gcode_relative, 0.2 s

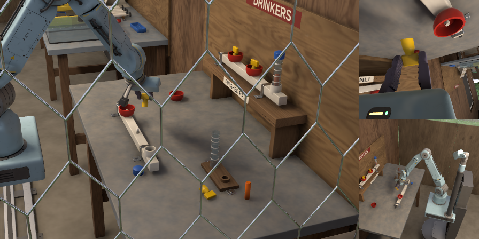R 534 47 131, 28 42 -86, -85 53 -2, 31. Base. Camera 151 -1421 787, 30 84 -44, 94 -33 1

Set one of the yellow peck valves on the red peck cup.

G91 G1 X-11.2 Y10.0 Z0.7 A6.2 B-3.8 C6.5 S25.1
